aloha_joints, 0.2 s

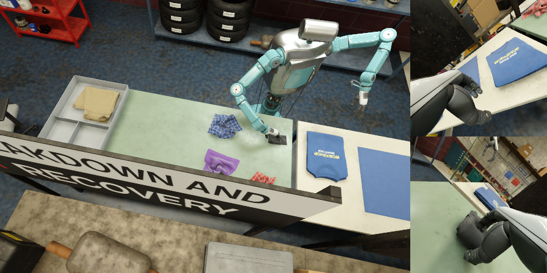R joints 14 54 -24 92 98 -52 -66, 427 -289 23, 9 19 -98, 45 87 21, 58, tips 15 11 124, 21 84 125, 4 84 125. L joints -35 123 25 125 61 -37 67, 462 279 223, 0 0 -100, -98 19 0, 44, tips 15 -18 124, 21 -76 125, 4 -76 126. Torso joints 355. Base. Camera 1024 -1097 1585, -42 19 -89, 32 95 5
[-0.615, 2.151, 0.443, 2.181, 1.071, -0.641, 1.166, 0.45, 0.015, -0.018, 0.124, 0.021, -0.076, 0.125, 0.004, -0.076, 0.126, 0.250, 0.941, -0.426, 1.611, 1.704, -0.906, -1.146, 0.60, 0.015, 0.011, 0.124, 0.021, 0.084, 0.125, 0.004, 0.084, 0.125, 0.355, 0.000, 0.000, 0.000]

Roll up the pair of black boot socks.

[-0.615, 2.152, 0.443, 2.181, 1.072, -0.641, 1.166, 0.46, 0.015, -0.017, 0.124, 0.021, -0.075, 0.125, 0.004, -0.076, 0.125, 0.264, 0.934, -0.443, 1.612, 1.675, -0.903, -1.124, 0.33, 0.016, 0.029, 0.122, 0.021, 0.072, 0.124, 0.004, 0.077, 0.124, 0.355, 0.000, 0.000, 0.000]
